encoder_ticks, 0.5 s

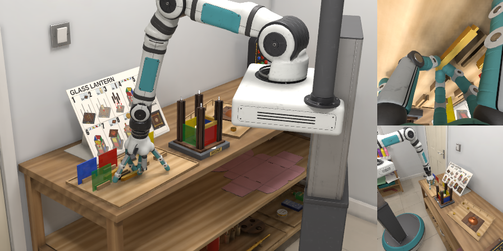R joints 17 72 93 -32 9 63, 555 -172 28, 10 -11 -99, 65 -74 15, 8, tips 0 -12 145, 100 -33 139, 7 9 145, -7 11 145, -101 -33 139. Torso joints 860. Base. Camera -44 1577 988, 21 -90 -39, -97 -24 1
2243,2869,3106,1687,2146,2762,8,0,-12,145,100,-33,139,7,9,145,-7,11,145,-101,-33,139,860,0,0,2048

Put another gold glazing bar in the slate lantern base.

2248,2751,3204,1739,2177,2791,11,0,15,124,92,-30,144,-8,-12,127,7,-10,128,-98,-32,141,860,0,0,2048
